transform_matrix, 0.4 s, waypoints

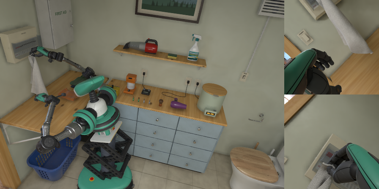R 664 -30 1388, 86 21 -48, 46 11 88, 0, tips 17 46 121, 20 58 126, 4 54 124, -12 51 122, -28 53 109. L 462 159 1093, 48 -16 -86, -82 28 -50, 55, tips 15 -12 124, 21 -82 125, 4 -82 125, -13 -82 122, -28 -84 109. Base. Camera -556 1168 2011, 19 -83 -52, -96 -28 10
right matrix: -0.231 0.463 0.855 0.664 0.973 0.106 0.206 -0.030 0.005 0.880 -0.475 1.388; gripper: 0.000; thumb: 0.017 0.046 0.121; index: 0.020 0.058 0.126; middle: 0.004 0.054 0.124; ring: -0.012 0.051 0.122; little: -0.028 0.053 0.109
left matrix: -0.319 -0.819 0.477 0.462 -0.948 0.277 -0.158 0.159 -0.003 -0.503 -0.864 1.093; gripper: 0.055; thumb: 0.015 -0.012 0.124; index: 0.021 -0.082 0.125; middle: 0.004 -0.082 0.125; ring: -0.013 -0.082 0.122; little: -0.028 -0.084 0.109
base: 0.000 0.000 0.000

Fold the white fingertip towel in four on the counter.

right matrix: -0.356 0.468 0.809 0.671 0.934 0.178 0.309 -0.026 0.001 0.866 -0.500 1.388; thumb: 0.017 0.063 0.114; index: 0.020 0.043 0.120; middle: 0.004 0.050 0.122
left matrix: -0.313 -0.827 0.466 0.462 -0.950 0.273 -0.153 0.158 -0.001 -0.491 -0.871 1.094; index: 0.021 -0.081 0.125; little: -0.028 -0.083 0.109
